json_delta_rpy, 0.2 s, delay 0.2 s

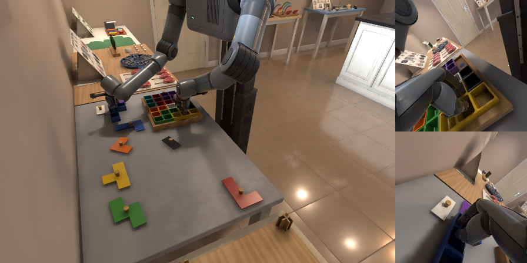R 485 -326 30, -2 -6 -100, -26 -96 7, 0, tips 16 38 123, 24 54 125, 6 54 124, -13 41 64. L 222 -42 49, -5 -5 -100, 32 94 -6, 14, tips 17 -31 123, 25 -62 125, 6 -61 124, -13 -41 60. Base. Camera 801 772 674, -50 -62 -61, -77 63 0

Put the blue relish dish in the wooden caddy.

{"right": {"position": {"x": 0.3, "y": -0.3, "z": 8.4}, "ring": {"ring_x": 0.0, "ring_y": 0.0, "ring_z": -1.7}}, "left": {"position": {"x": 0.3, "y": 0.1, "z": 6.5}, "grip": 0.16, "ring": {"ring_x": 0.0, "ring_y": 0.2, "ring_z": 1.7}}}
